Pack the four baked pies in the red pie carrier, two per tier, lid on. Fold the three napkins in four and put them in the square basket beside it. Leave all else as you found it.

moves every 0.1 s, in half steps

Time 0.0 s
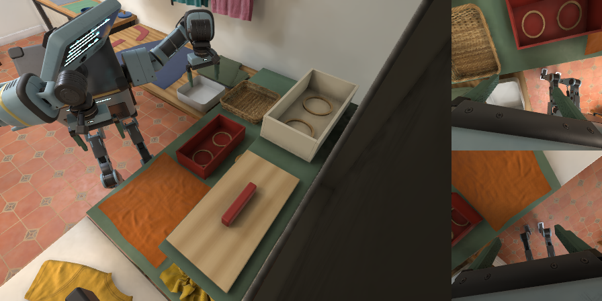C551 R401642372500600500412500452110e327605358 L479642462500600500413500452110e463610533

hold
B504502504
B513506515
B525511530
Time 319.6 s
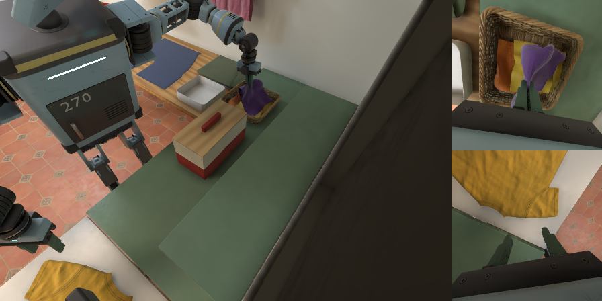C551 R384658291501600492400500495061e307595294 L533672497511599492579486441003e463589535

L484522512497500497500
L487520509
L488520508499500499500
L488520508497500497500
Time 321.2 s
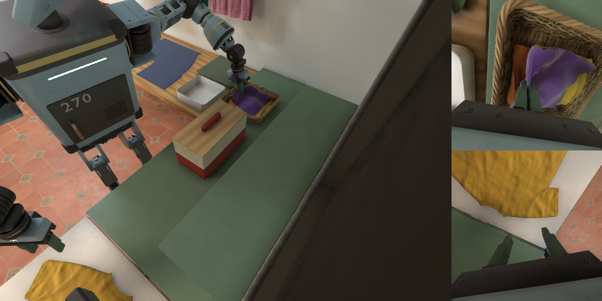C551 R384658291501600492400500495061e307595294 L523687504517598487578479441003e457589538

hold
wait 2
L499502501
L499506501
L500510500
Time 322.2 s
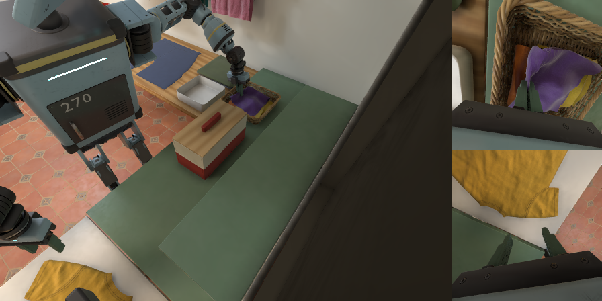C551 R384658291501600492400500495061e307595294 L523690504517598487578479441003e458590537

hold
hold
L500500500500500500517
hold
hold
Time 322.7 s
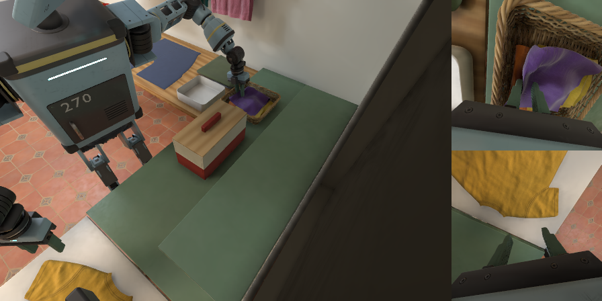C551 R384658291501600492400500495061e307595294 L523690504517598487578479441020e458590537

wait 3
L499496501
L497490503
L496484504
L493478504
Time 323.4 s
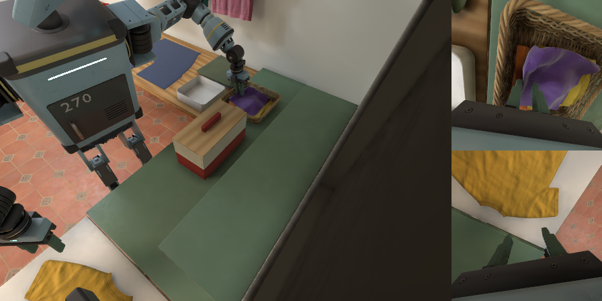C551 R384658291501600492400500495061e307595294 L522688505517598487578479441020e457589538

L493478504
L494476505
L496464501503500503500
L501450499505500506500e486494505
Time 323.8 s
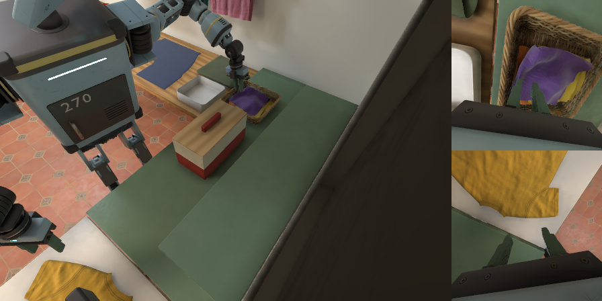C551 R384658291501600492400500495061e307595294 L521682506516598488578480441020e453587539

L504444496505500509500
L507442493507500510507
L513438488507500510500
L519434480505500509514
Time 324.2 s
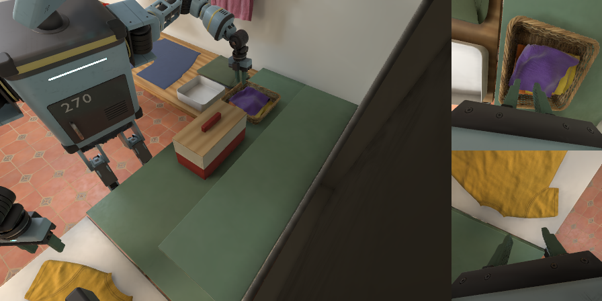C551 R384658291501600492400500495061e307595294 L523669504509599493579488440027e453585539

L528432472507500507500
L534430463507500507513e540510482
L537430461505500509500
L537432461504500507507
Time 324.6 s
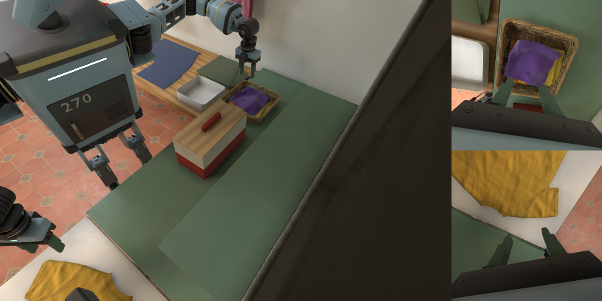C551 R384658291501600492400500495061e307595294 L530653497504600497580495440053e461586535

L530446467505500506500
L521462478504500504500
L512480489
hold
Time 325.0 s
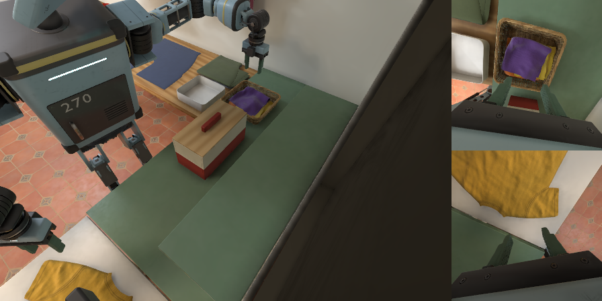C551 R384658291501600492400500495061e307595294 L535645492500600500580500440060e468587531

hold
hold
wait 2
L500502500
hold
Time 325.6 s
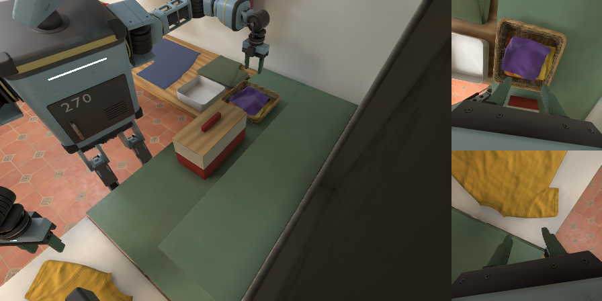C551 R384658291501600492400500495061e307595294 L535645492500600500580500440060e468587531

hold
hold
hold
hold
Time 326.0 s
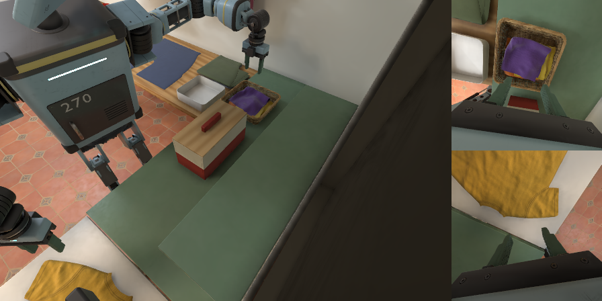C551 R384658291501600492400500495061e307595294 L535645492500600500580500440060e468587531

hold
hold
hold
hold
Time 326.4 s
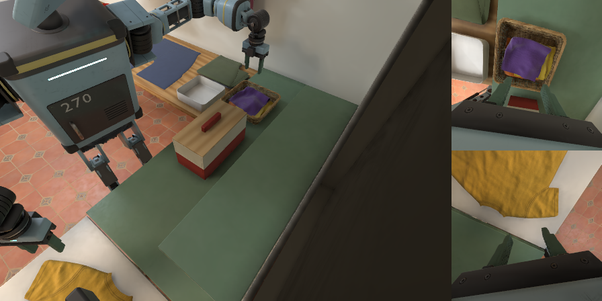C551 R384658291501600492400500495061e307595294 L535645492500600500580500440060e468587531

done
